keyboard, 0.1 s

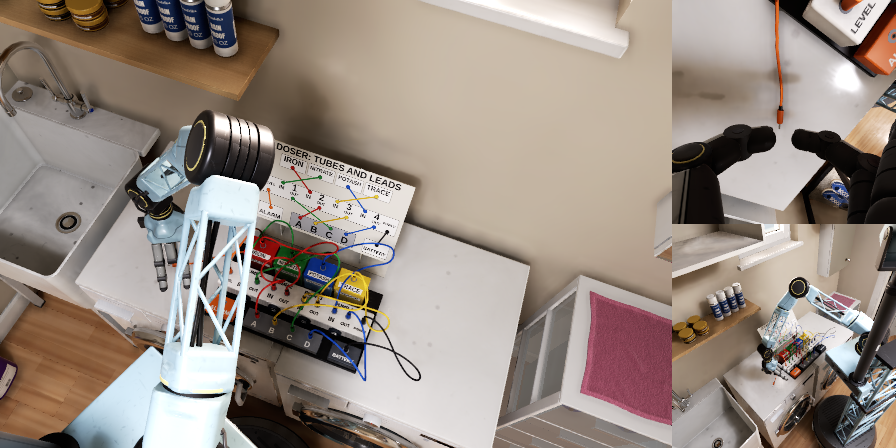R -373 1292 617, 2 100 -8, 12 -9 -99, 15, tips 0 -21 158, 30 122 160, 0 18 160, -30 122 159. Base. Camera 1401, 4 88 48, 100 -5 0

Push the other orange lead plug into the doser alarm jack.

> f18 s1
